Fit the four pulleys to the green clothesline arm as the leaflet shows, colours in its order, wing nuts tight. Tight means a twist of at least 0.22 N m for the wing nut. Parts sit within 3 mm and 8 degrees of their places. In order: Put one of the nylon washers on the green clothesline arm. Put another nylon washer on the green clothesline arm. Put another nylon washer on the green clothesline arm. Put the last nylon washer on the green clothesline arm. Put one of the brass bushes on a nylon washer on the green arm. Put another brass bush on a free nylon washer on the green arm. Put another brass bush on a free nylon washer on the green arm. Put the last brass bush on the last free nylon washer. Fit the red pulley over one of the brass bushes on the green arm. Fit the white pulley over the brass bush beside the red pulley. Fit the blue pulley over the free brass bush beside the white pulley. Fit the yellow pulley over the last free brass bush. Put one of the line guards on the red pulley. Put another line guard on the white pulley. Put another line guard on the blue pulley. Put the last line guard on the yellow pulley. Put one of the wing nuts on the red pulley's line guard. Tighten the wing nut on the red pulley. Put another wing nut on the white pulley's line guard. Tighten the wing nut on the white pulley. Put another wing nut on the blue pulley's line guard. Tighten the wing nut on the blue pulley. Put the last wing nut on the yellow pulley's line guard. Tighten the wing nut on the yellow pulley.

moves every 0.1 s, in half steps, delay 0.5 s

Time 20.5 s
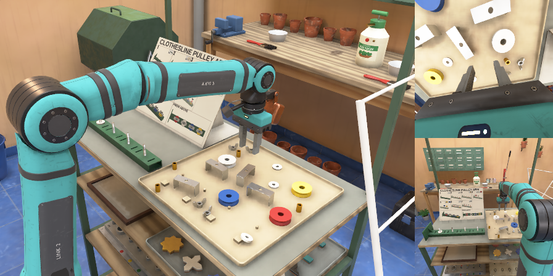C529 R544653494499600500434499575043

R504498498
R500498500
hold
hold
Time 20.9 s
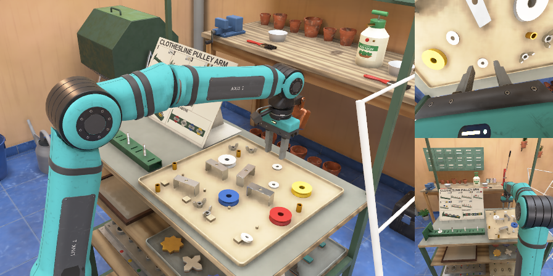C529 R560657494500600500434500575043

hold
hold
hold
R497498500
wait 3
R497510500
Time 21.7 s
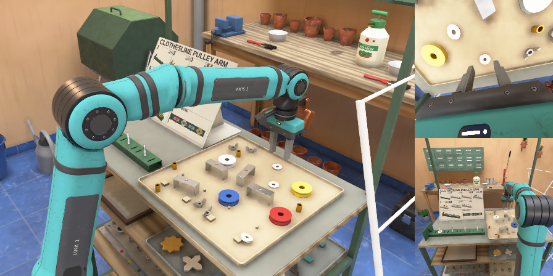C529 R561657494500600500434500575043

R496526502
R497544503
R499550502
R497544500
R497530500
R498514499
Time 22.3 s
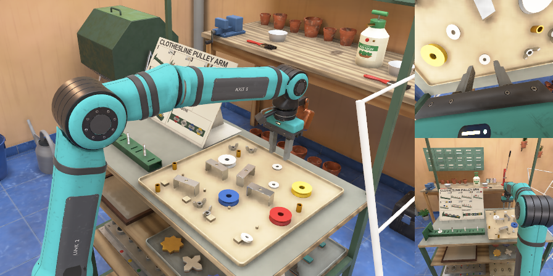C529 R561658494500600500434500575043

R498504499
hold
R498498499500500500475
hold
